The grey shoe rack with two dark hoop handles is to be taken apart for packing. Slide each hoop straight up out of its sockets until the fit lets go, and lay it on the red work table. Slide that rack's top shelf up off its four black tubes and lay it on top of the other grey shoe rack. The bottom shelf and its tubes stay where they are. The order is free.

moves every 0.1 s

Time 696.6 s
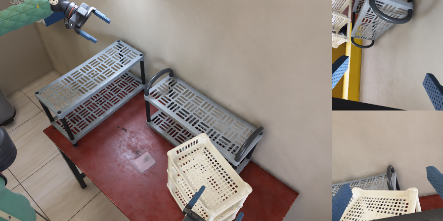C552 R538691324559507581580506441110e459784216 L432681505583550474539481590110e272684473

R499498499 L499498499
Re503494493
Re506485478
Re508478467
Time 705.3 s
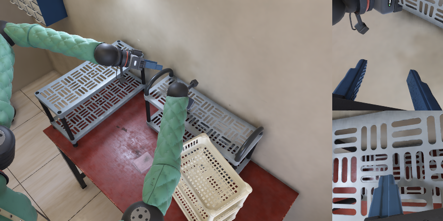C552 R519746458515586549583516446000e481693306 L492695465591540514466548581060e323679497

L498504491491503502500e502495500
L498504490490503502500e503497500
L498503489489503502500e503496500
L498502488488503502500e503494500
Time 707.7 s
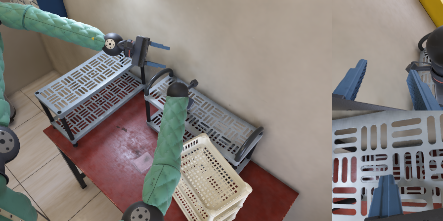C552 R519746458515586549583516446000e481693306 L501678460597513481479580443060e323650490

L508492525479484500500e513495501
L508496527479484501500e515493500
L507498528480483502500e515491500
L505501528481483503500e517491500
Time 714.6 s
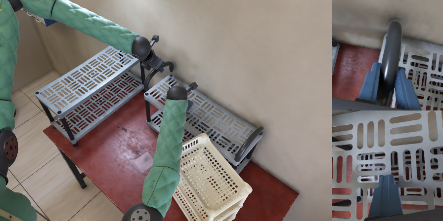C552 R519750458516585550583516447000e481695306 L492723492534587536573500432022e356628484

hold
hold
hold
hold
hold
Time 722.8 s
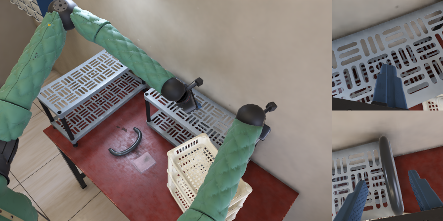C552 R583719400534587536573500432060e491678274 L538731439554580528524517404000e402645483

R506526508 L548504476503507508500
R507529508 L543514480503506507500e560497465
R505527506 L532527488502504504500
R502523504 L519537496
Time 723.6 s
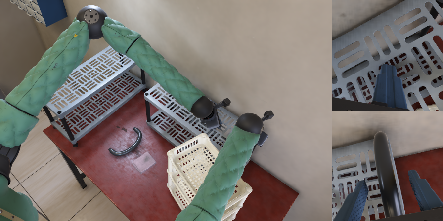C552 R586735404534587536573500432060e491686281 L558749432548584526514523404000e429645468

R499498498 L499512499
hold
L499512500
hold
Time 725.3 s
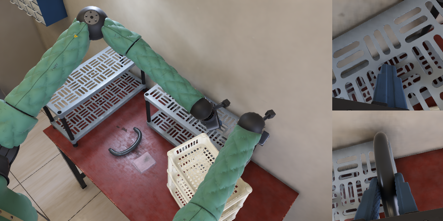C552 R587732404534587537573500432022e490686283 L559749432549583527514523404000e430645467

R498475498
R499476499
R499480499
R499490499
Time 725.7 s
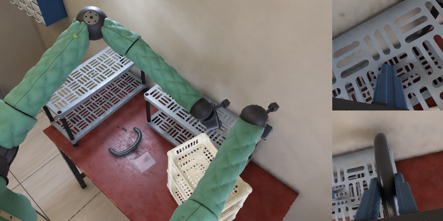C552 R587723404534586537573500432022e489682283 L559749432550582527514523404000e430645467

hold
hold
R500498496500500500509 L497510500
R504495483502501503500 L497498500
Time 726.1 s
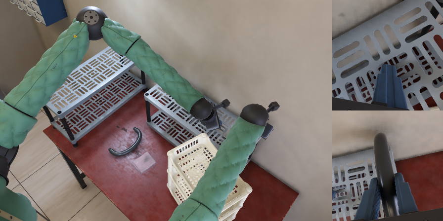C552 R587723404534586537573500432022e489681284 L559749432550583527514523404000e430645467

R510492468506502505500 L496485500501501503540
R516492453509503508500 L491472501505502503540
R516496448510503509500 L484465499511504503540
R515511451510504509500 L477467500515506504540
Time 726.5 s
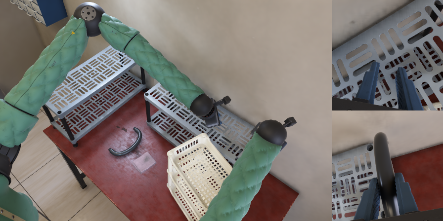C552 R594721388527585544570514430022e493684268 L556741432547582531510530405036e426640467

R512529461509504508500 L476473501517507505530e500484491
R512545470508504507500 L477477503518507505500
R511551477506504506500 L479480504519507505500
R510555481506504505500 L479478504519507505500e503486489
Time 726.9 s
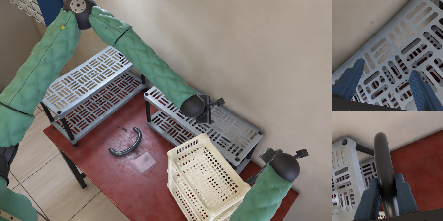C552 R599738375521582553563529428022e495697257 L547732433547575546498553415066e422631464

R508553483506504504500 L478477502519506505500e501498498
R506553484505504504500 L477476501518506505500e501498498
R505554485505504504500 L477477501518507505500e501492493
R506555485505504504500 L478476502519507505500e499497499
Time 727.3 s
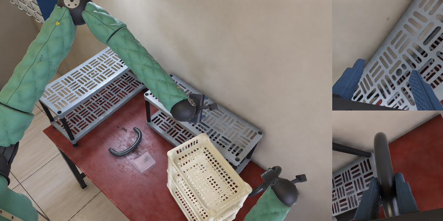C552 R603760369519579558557539428022e494712254 L538723435547565560486572433066e418626464

R506554485505504504500 L478476502519507504500e498502502
R505550488504503504500 L476476505518508503500e493497502
R503543491503503502500 L474474507518509502500e487489500
R501536493502502501500 L471473510517510500500
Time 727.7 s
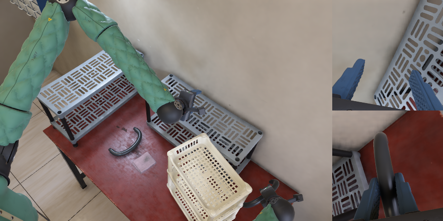C552 R605782364518577561552546428022e492725256 L529713437552550569476586456066e411624466

R499530494 L469472513516511498500e471486504
R500524495 L467471518514513496500e460491511
R502523491498500498500 L466471520513514494500
R505518489496500497500 L469476520509512493500
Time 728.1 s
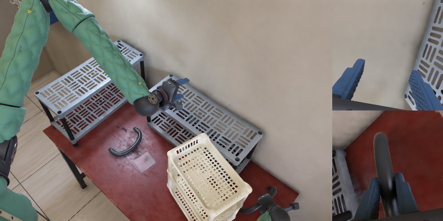C552 R606794362518577561552546428022e490731259 L516702444567533566475595479066e390620473

R506513488495500496500 L474481519506511493500
R506512487494500496509 L477483518505510494500
R505512488492501495500 L479485516504510494500e456522519
R504511490491501494500 L480485515503510493500e459507508
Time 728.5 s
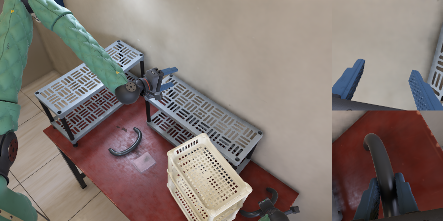C552 R610801358523581555554536424023e490731262 L506695452579521557481598490066e367629484

R504509490491500493500 L480485514503510493500e462492498
R503510490490500492500 L477482516503510493500e461481489
R502511491488500491500 L475482518503511492500e460479486
R502511493487500491500 L473481521503512492500e459480484
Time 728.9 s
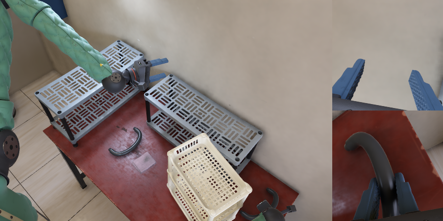C552 R612806354531585543557519420023e490730263 L498689459589510545491599496066e347622480

R502509495488500491500 L473483522503512492500e460490489
R500507496489501492523 L475484520502511493500e460507498
R499504497492501494500 L483489513501507496500
R499500499496500497500 L492494505501503498500
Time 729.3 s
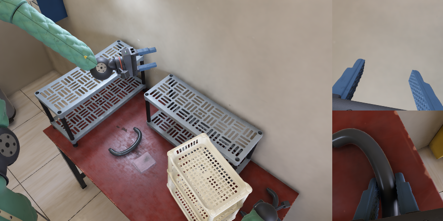C552 R613810353541586529557501418033e490729265 L488684467595501531500600499066e328621476

hold
R498499498 L501499497
hold
L498497498
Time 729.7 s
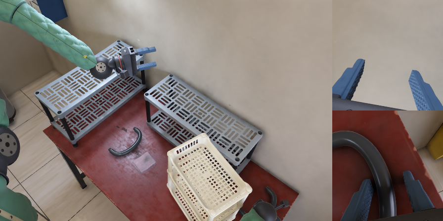C552 R613811353541587529558500418046e490729265 L489684467595500531500600500066e328621476

R497496499
hold
hold
hold
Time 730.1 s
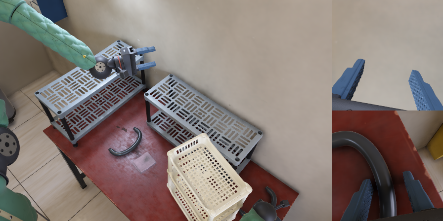C552 R613810353541587529558500418046e490729265 L488684467595500531500600500066e328621476

hold
L499499498
hold
hold
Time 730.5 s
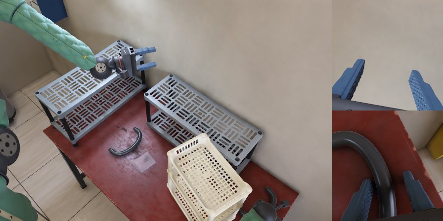C552 R613810353541587529558500418046e490729265 L489684467595500531500600500066e328621476

hold
R496482498
R495466497
R496454495500499499500
R495452496501496499460
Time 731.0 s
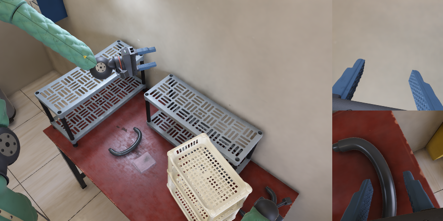C552 R612800352541586529558500418046e493722258 L489684467595500531500600500066e328621476

R497447499502491497460 L499498499
R498445502503486494460
R500448504503483493469
R501451504503482493500
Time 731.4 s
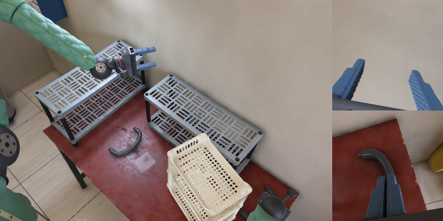C552 R612779353541583538571497429002e495714248 L489684467595500531500600500066e328622477

R501452505503482492500
R500453504503482492500
R500454503504482492500
R500453504504481492500
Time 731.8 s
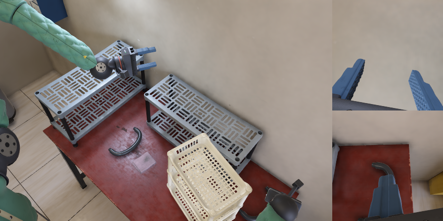C552 R613760355538576552586491450000e495710243 L489684467595500531500600500066e328622477

R499455504503481493500
R499454504503481492500
R498454505504482492500
R496453507505482492500
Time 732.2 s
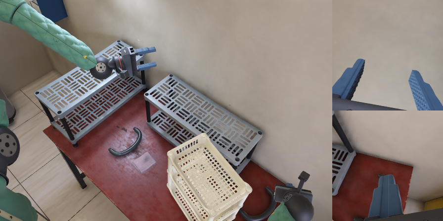C552 R613743357531570564595483473000e495707243 L489684467595500531500600500066e328622477

R494449510506482492500
R491448513507483492500
R487447519508484493500
R484446523510486494500
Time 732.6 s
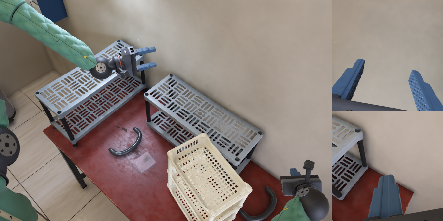C552 R610722363521560577596473495000e495704247 L489684467595500531500600500066e328622477

R479449529512489495500
R477452532514492497500
R473454536515494498500
R471460538516497500500
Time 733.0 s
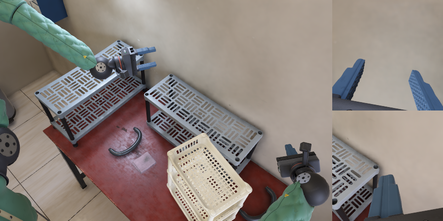C552 R601703377513545589595469502000e495703252 L489684467595500531500600500066e328622476

R468464541517500501500
R468468542517502503500
R467471542517503504500
R467475542518505505500
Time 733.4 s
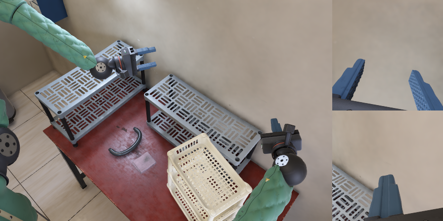C552 R589689394513524596596472494000e495709255 L489684467595500531500600500066e328622476

R465478544518507506500
R466479543518508507500
R467481541518508507500
R467483541518508508500e495511523
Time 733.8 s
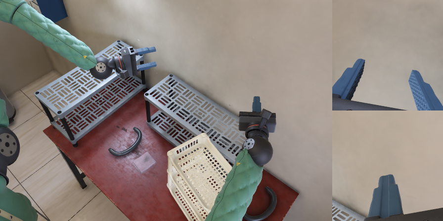C552 R576682412522501597596484478000e493717259 L489684467595500531500600500066e328622477

R465484541517508508500e497498521
R464484539516508507500e501474517
R466485534515507506500e502450513
R471488528512507505500e501443518
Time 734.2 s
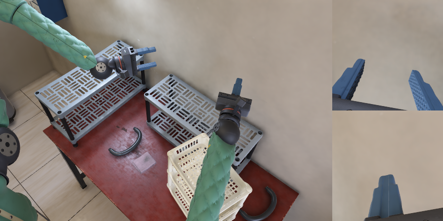C552 R563677429533482593594501466000e494702262 L489684467595500531500600500066e328621476

R473490525511507505500e496460527
R470495529511507507500
R464495533512508507500
R459497533511510507500
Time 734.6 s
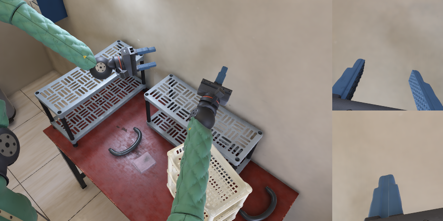C552 R551674442545471585590515458000e493687273 L489684467595500531500600500066e328622476

R455503530509510507500 L498498499
R451511522505510507500
R451520512501509505500e492499525 L498497498
R456529497494507504500e497495509
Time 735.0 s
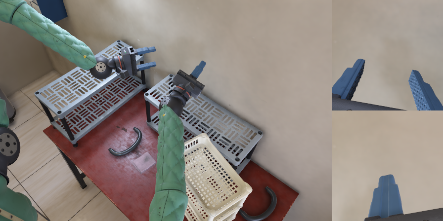C552 R533679452558469575581526448000e490686284 L489684468595500531500600500066e328622476

R462537485488505502500e500489498
R467543478485504502500 L500498498
R469548478483504501500
R471549481483504501500 L499498499
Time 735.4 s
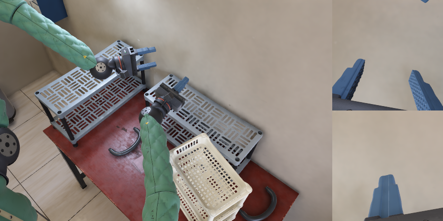C552 R519697445564485575577518438000e490680279 L489684467595500531500600500066e328622476

R472551483482503501500e498488503
R475552486483503502500e496488509
R476554488483503502500
R478556490483503501500
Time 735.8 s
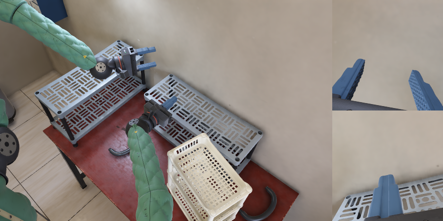C552 R508719439568504574573503432000e489675281 L489684467595500531500600500066e329622477

R480555492483503501500 L499497499
R481556494483504501500
R481556494484504502500e491505529
R481551495485503502500e493512525
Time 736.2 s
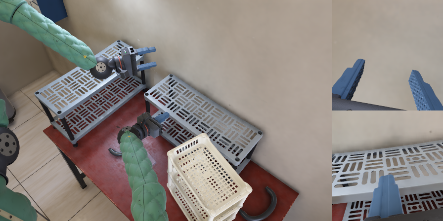C552 R500743437571522567570488430000e487675289 L489684467595500531500600500066e329622477

R485543495487503501500e498528516
R491526496492502501500e501530508
R497509497 L499498497
hold
